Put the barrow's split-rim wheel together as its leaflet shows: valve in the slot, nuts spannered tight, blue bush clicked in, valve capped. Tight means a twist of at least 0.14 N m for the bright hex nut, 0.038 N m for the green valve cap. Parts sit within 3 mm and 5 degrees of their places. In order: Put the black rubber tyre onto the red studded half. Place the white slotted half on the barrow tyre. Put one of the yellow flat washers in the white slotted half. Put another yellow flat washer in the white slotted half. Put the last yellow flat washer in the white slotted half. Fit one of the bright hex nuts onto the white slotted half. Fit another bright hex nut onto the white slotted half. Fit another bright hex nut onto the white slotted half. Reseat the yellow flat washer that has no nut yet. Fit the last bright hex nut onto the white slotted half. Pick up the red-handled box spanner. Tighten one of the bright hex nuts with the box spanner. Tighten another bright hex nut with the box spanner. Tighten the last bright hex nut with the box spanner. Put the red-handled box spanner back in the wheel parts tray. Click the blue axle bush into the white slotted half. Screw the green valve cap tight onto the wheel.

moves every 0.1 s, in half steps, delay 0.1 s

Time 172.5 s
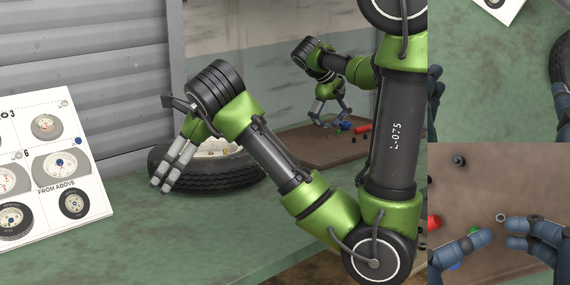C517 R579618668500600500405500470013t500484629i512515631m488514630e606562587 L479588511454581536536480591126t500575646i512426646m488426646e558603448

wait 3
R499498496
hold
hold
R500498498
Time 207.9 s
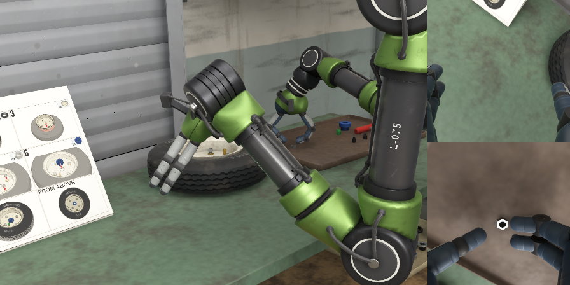C517 R548620645500600500599500485025t500478630i512520630m488520630e612581571 L479588512454581536536480591126t500575646i512426646m488426646e558603448

R502424498
R502440500
R500462500
hold
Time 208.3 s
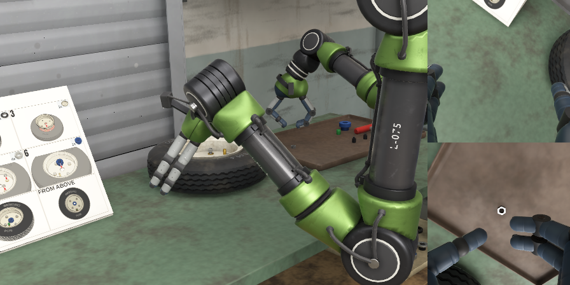C517 R548609645500600500599500485024t500479630i512520630m488520630e611579572 L479588511454581536536480591126t500575646i512426646m488426646e558603448

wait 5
R502498498
R500496498
hold
hold
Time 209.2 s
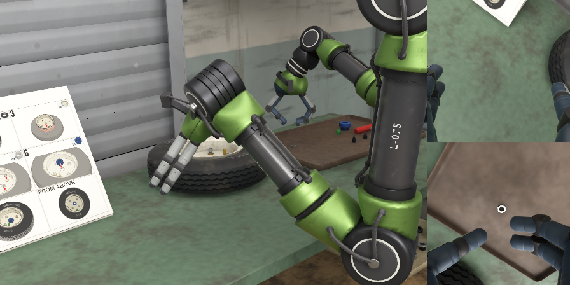C517 R548608645500600500599500485024t500479630i512520630m488520630e611579573 L479588511454581536536480591126t500575646i512426646m488426646e558603448

Rt500498502i500502502m500502502
Rt500486511i500513511m500514511
Rt500467518i500533518m500533518
Rt500454514i500542515m500543515
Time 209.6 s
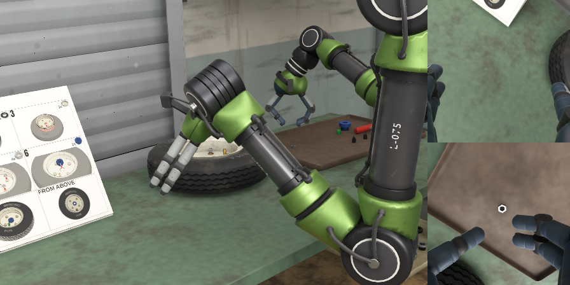C517 R548608645500600500599500485037t500472636i512527637m488526637e610579573 L479588511454581536536480591126t500575646i512426646m488426646e558603448

Rt500460506i500538507m500538507
Ri500522500
Rt500489498i500514498m500514498
Rm500507498
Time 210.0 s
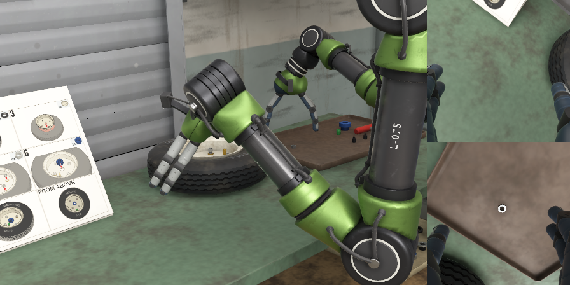C517 R548608645500600500599500485124t500427646i512568648m488569648e610578573 L479588511454581536536480591126t500575646i512426646m488426646e558603448

hold
R493496485502498498500
R478488464501496494500
R458478435501494487500
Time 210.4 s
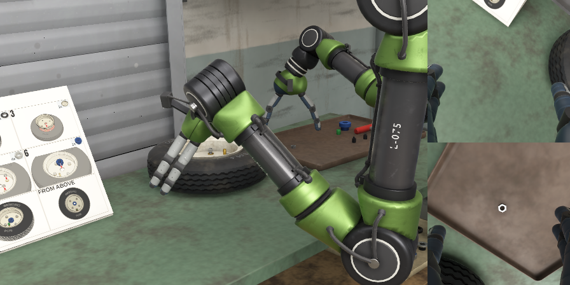C517 R547608644500600500599500485126t500425645i512574647m488574647e610579573 L479588512454581536536480591126t500575646i512426646m488426646e558603448

R440466406501492484500
R425458385500490480500
R417452374500488480500
R411448369499488478500
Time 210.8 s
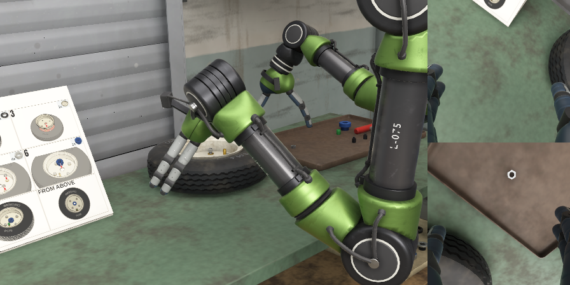C517 R538603630509600500599491490126t500425645i512574647m488574646e604579568 L479588511454581536536480591126t500575646i512426646m488426646e558603448

R411448367499488478500
R411450367499488476500
R411454365499488476500
R411462365497488476500
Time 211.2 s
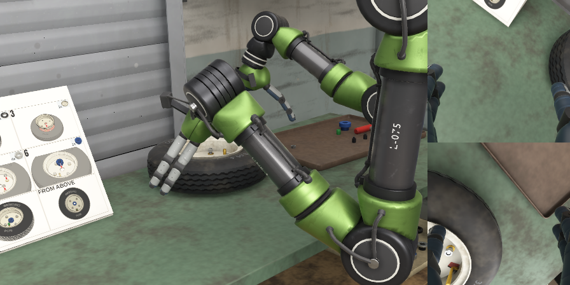C517 R524595609522598502598478496126t500425645i512574647m488574646e593575561 L479588511454581536536480591126t500575646i512426646m488426646e558603448

R410474363497488478500
R421502376498488480500
R437540403499490484500
R460564437498494488500
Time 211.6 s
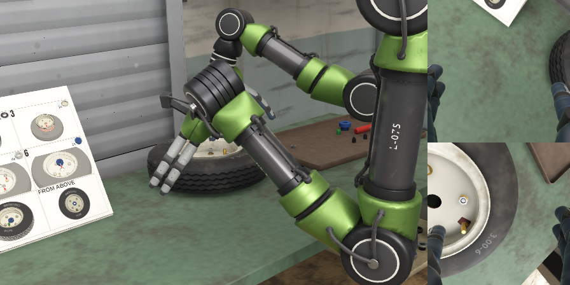C517 R510592588534594503594466503126t500425645i512574647m488574646e580569553 L478588511454581536536480591126t500575646i512426646m488426646e558603448

R481570467
R495558487
R501544496
R498528500
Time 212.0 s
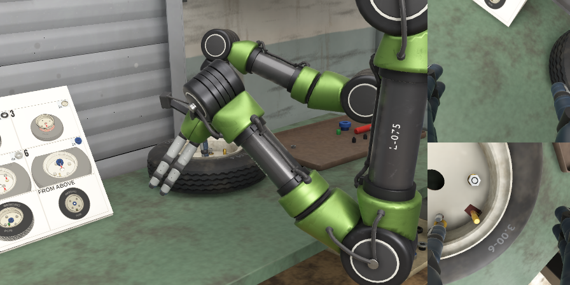C517 R506602582538593502592462505126t500425645i512574647m488574646e578568549 L478588511454581536536480591126t500575646i512426646m488426646e558603448

R490516502
R480506504
R475504505
R475504509
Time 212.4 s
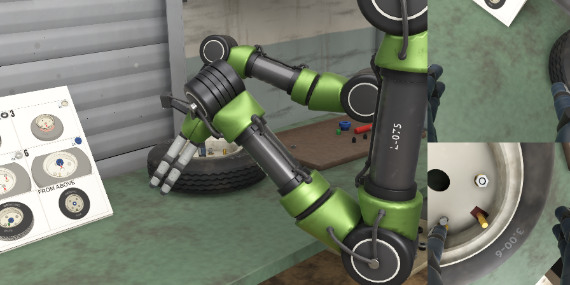C517 R504605583537593502593463505126t500426646i512574647m488574646e577568549 L479588511454581536536480591126t500575646i512426646m488426646e558603448

R479504517
R484502522t500498499
R487504525
R493502526
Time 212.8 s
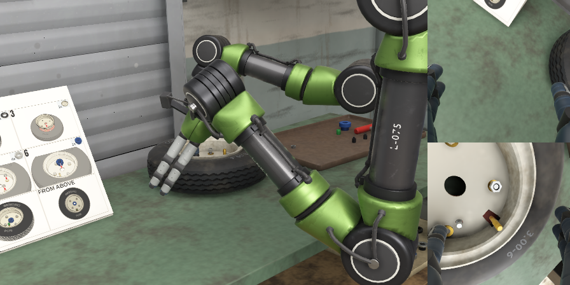C517 R500605585537593502593463506126t500426646i512574647m488574646e574563550 L478588511454581536536480591126t500575646i512426646m488426646e558603448

R501502524t500498499
R509502525
R513502524
R515502523
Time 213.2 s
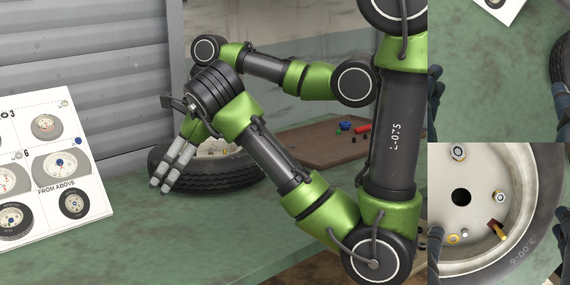C517 R499605589536593502593463506126t500423645i512574647m488574646e573560553 L478588511454581536536480591126t500575646i512426646m488426646e558603448

R515500521t500501501
R513500522t500502501
R511500522
R509500523t500503501
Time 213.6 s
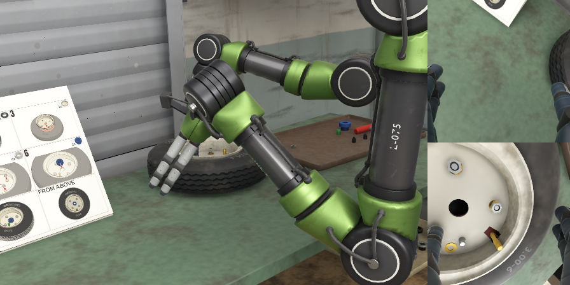C517 R501605592536593502593463506126t500422645i512574647m488574646e574560554 L478588511454581536536480591126t500575646i512426646m488426646e558603448

R507502523t500503501
R504502522t500503501
R504502522
R504500520t500502501
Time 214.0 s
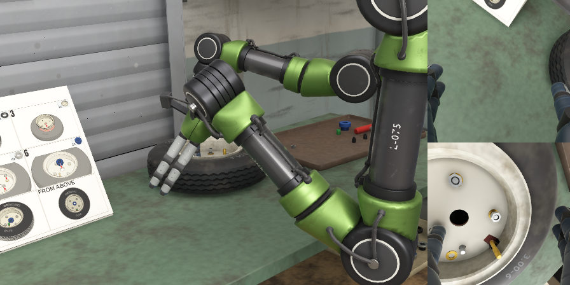C517 R501605595537593502593463506126t500425645i512574647m488574646e574559556 L478588511454581536536480591126t500575646i512426646m488426646e558603448

R505498513
R506492507
R505480503
R504462501
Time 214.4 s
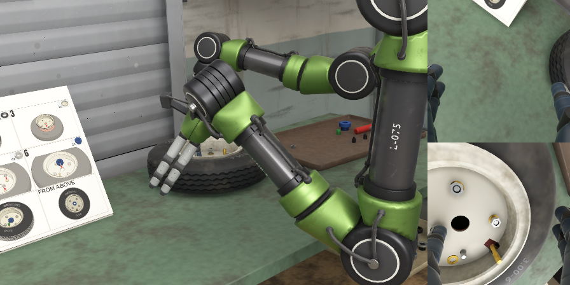C517 R501605597537593502593463506126t500426646i512574647m488574646e573557557 L478588511454581536536480591126t500575646i512426646m488426646e558603448

R502440500t500499500
R504430499
R504426499
R504438499
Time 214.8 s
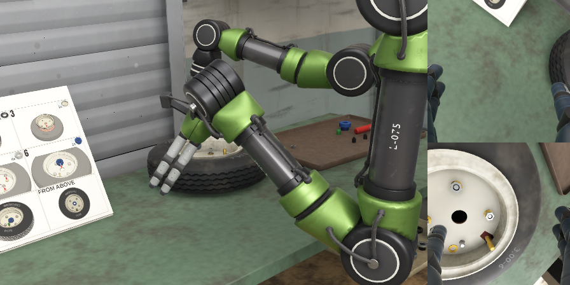C517 R501596597537593502593463505126t500425646i512574647m488574646e572556558 L478588511454581536536480591126t500575646i512426646m488426646e558603448

hold
R504480499
hold
hold
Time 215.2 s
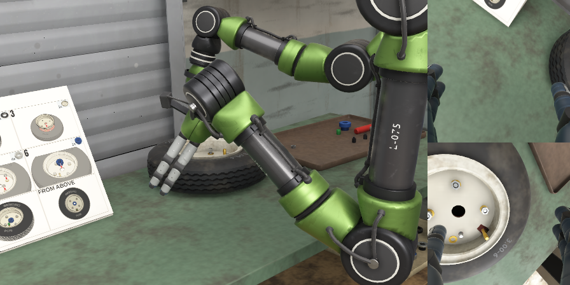C517 R501590597537593502593463505126t500425646i512574647m488574646e571554558 L478588511454581536536480591126t500575646i512426646m488426646e558603448

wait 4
R504500501
hold
hold
R506504472
R507510445
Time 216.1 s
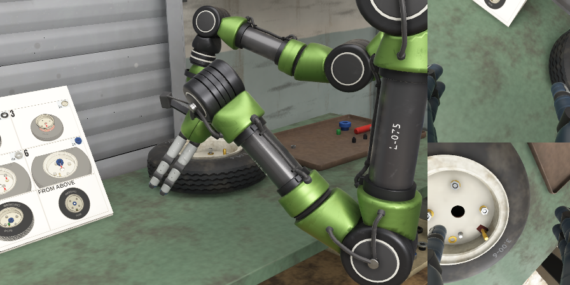C517 R502590597537593502593463505126t500425646i512574647m488574646e571553558 L478588511454581536536480591126t500575646i512426646m488426646e558603448

R508522421
R509530416
R508544439
R507554466
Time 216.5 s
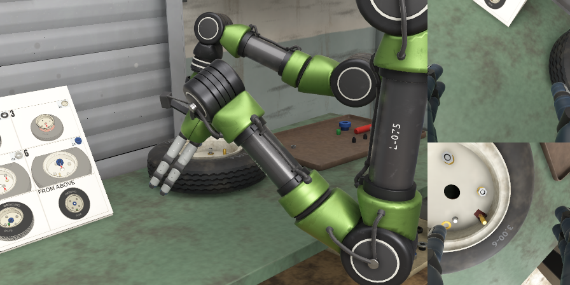C517 R502594586537593502593463505126t500425646i512574647m488574646e573560553 L478588511454581536536480591126t500575646i512426646m488426646e558603448

R506558489
R504552497
R504542499
R502528498
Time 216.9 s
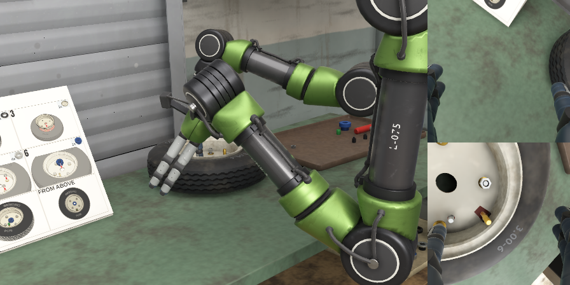C517 R503603584538593502592462505126t500425646i512574647m488574646e575565550 L478588511454581536536480591126t500575646i512426646m488426646e558603448

R502518498
hold
R504508499t500499499
Rt500498499
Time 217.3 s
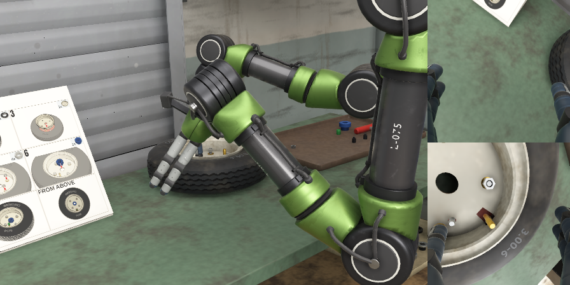C517 R502605583536593502593464505126t500426646i512574647m488574646e576566550 L479588511454581536536480591126t500575646i512426646m488426646e558603448

hold
Rt500497499
hold
R504504499t500497498
R505502503t500497498
R504502507t500497498
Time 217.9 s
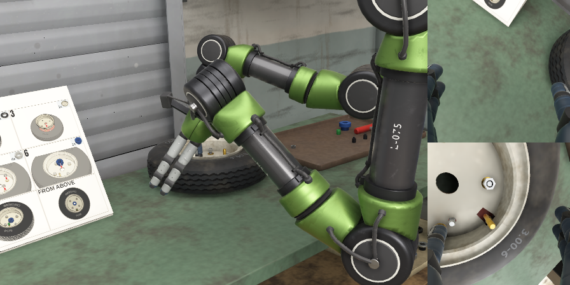C517 R502605583536593502593464505126t500426646i512574647m488574646e576566550 L479588511454581536536480591126t500575646i512426646m488426646e558603448

R503502514t500497499
R502502518
R500500520
R501500522
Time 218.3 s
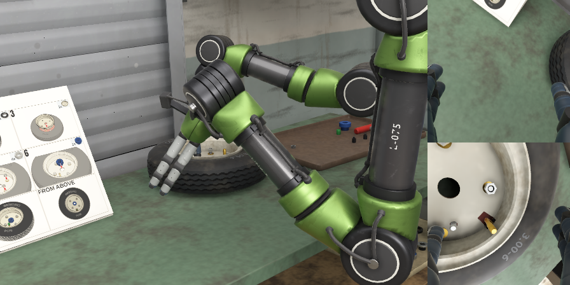C517 R502605585537593502593463506126t500423644i512574647m488574646e576565551 L478588511454581536536480591126t500575646i512426646m488426646e558603448

R500500520t500501500
R502500520t500502501
R502500520
R502500520t500502501
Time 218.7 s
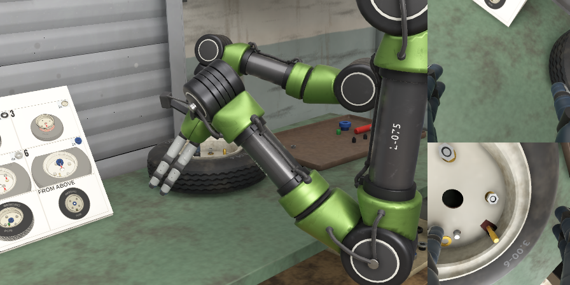C517 R502605589537593502593463505126t500423644i512574647m488574646e575563552 L478588511454581536536480591126t500575646i512426646m488426646e558603448

R502500518t500502501
Rt500502501
Rt500502501
Rt500502501
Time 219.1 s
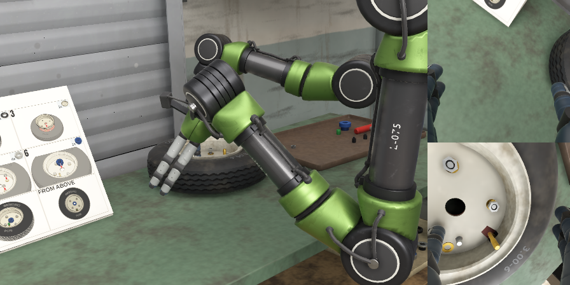C517 R501605591537593502593463506126t500424645i512574647m488574646e574561554 L478588511454581536536480591126t500575646i512426646m488426646e558603448

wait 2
R504494499t500502501
R504488497500502498500
R506482489494510499500
R505478476486518503500t500499500
R507482466478528504500t500499499
